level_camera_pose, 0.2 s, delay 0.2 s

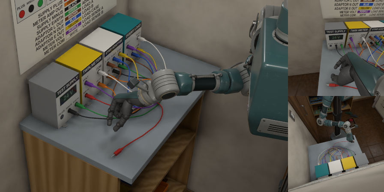R -33 1007 1079, -39 83 -40, -58 12 81, 8, tips 15 30 124, 15 64 126, 6 44 74, -10 40 66, -21 40 59. Base. Camera 1104, 4 63 77, 100 -6 0
R492752520461583460442512581008t500500500i500500500m500500500r500500500l500500500 B500500500

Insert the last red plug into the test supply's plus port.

R497765515465583457424501565008i499500500l500499500
